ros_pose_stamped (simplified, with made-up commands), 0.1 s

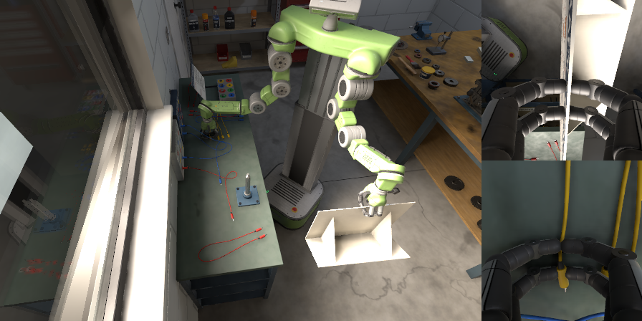R 333 -508 -4, 0 0 -100, -76 66 0, 0, tips 19 -7 130, 18 6 130, -18 11 129, -18 -11 129. L 366 493 240, 0 1 -100, 70 72 1, 0, tips 18 13 129, 18 -2 128, -18 -2 129, -18 13 129. Base. Camera 1126 437 1250, -48 -41 -78, -64 77 -1
right_pose: {position: {x: 0.3330, y: -0.5077, z: -0.0035}, orientation: {x: 0.415, y: -0.910, z: 0.002, w: 0.001}}
right_gripper: {position: 0.0000}
right_thumb: {thumb_x: 0.0187, thumb_y: -0.0074, thumb_z: 0.1297}
right_index: {index_x: 0.0184, index_y: 0.0062, index_z: 0.1298}
right_middle: {middle_x: -0.0184, middle_y: 0.0108, middle_z: 0.1288}
right_ring: {ring_x: -0.0184, ring_y: -0.0111, ring_z: 0.1294}
left_pose: {position: {x: 0.3662, y: 0.4930, z: 0.2404}, orientation: {x: 0.377, y: 0.926, z: 0.004, w: 0.001}}
left_gripper: {position: 0.0000}
left_thumb: {thumb_x: 0.0184, thumb_y: 0.0126, thumb_z: 0.1292}
left_index: {index_x: 0.0184, index_y: -0.0017, index_z: 0.1285}
left_middle: {middle_x: -0.0184, middle_y: -0.0018, middle_z: 0.1286}
left_ring: {ring_x: -0.0184, ring_y: 0.0128, ring_z: 0.1294}
base: {forward: 0.0000, left: 0.0000, turn_left: 0.000}

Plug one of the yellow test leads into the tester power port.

right_pose: {position: {x: 0.3325, y: -0.5071, z: -0.0053}, orientation: {x: 0.415, y: -0.910, z: 0.000, w: 0.000}}
right_thumb: {thumb_x: 0.0187, thumb_y: 0.0139, thumb_z: 0.1123}
right_index: {index_x: 0.0184, index_y: -0.0244, index_z: 0.1013}
right_middle: {middle_x: -0.0184, middle_y: -0.0179, middle_z: 0.1046}
right_ring: {ring_x: -0.0184, ring_y: 0.0181, ring_z: 0.1039}
left_pose: {position: {x: 0.3661, y: 0.4928, z: 0.2416}, orientation: {x: 0.377, y: 0.926, z: 0.005, w: 0.001}}
left_thumb: {thumb_x: 0.0184, thumb_y: 0.0026, thumb_z: 0.1225}
left_index: {index_x: 0.0184, index_y: 0.0144, index_z: 0.1145}
left_middle: {middle_x: -0.0184, middle_y: 0.0148, middle_z: 0.1141}
left_ring: {ring_x: -0.0184, ring_y: -0.0051, ring_z: 0.1165}
base: {forward: 0.0002, left: -0.0001, turn_left: 0.000}
